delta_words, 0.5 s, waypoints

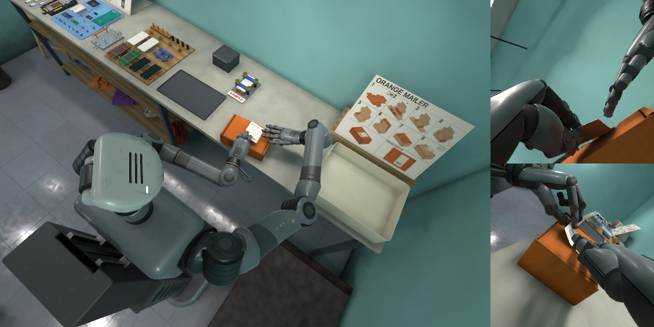R 252 913 555, -18 97 14, -87 -22 44, 25, tips 58 103 74, 33 140 100, 6 148 106, -22 144 97. L 99 874 561, 29 46 84, -16 89 -43, 0, tips 17 -40 123, 24 -51 125, 6 -52 124, -14 -42 56. Base. Camera 1775, 9 89 44, 100 -10 0

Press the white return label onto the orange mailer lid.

R left 11 up 5 away 6 tipaway 0 open 3t500500499i500503496m500504496r500499499 L down 2 tipaway 0t502492497i500505498m500504498r500501501 B500500500
